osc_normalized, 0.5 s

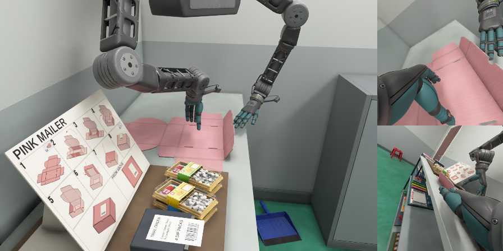R -114 -265 798, -1 27 -96, -7 96 27, 30, tips 55 104 74, 27 143 96, 4 153 102, -18 145 98. L -11 -14 880, -8 6 -99, -74 66 11, 94, tips 18 7 124, 21 -100 126, 4 -103 125, -13 -103 121. Base. Camera -717 851 1358, 60 -69 -40, -75 -66 1

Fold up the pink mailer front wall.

[0.000, 0.000, 0.000, 0.000, 0.000, 0.000, 0.39, 0.000, 0.000, 0.000, 0.000, 0.000, 0.000, 0.000, 0.000, 0.000, 0.000, 0.000, 0.000, -0.230, -0.131, 0.079, 0.013, 0.027, 0.526, -0.58, -0.004, -0.022, 0.000, -0.001, 0.027, 0.002, 0.000, 0.033, 0.000, 0.000, 0.030, 0.000, 0.000, 0.000, 0.000]
